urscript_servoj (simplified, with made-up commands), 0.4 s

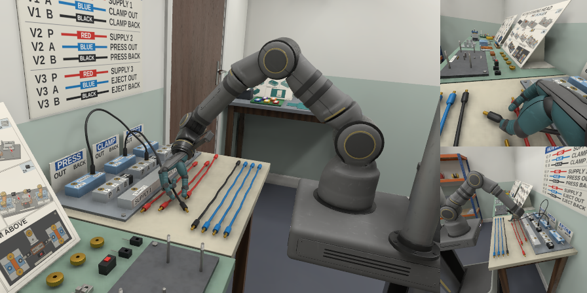R joints -1 43 -10 96 65 71 -86, 460 115 28, -47 40 -79, 62 78 3, 10, tips 12 24 104, 12 55 105, 5 37 62. Torso joints 484. Base. Camera 173 791 402, 25 -92 -31, -96 -29 7
servoj([-0.0197, 0.7490, -0.1701, 1.6746, 1.1300, 1.2351, -1.4931])
rq_move(224)
set_thumb([0.012, 0.024, 0.104])
set_index([0.012, 0.055, 0.105])
set_middle([0.005, 0.037, 0.062])
set_torso([0.484])
set_base([0.000, 0.000, 0.0000])

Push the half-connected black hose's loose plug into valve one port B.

servoj([-0.0392, 0.7674, -0.1849, 1.7261, 1.1903, 1.2075, -1.5347])
rq_move(251)
set_thumb([0.012, 0.029, 0.104])
set_index([0.014, 0.048, 0.105])
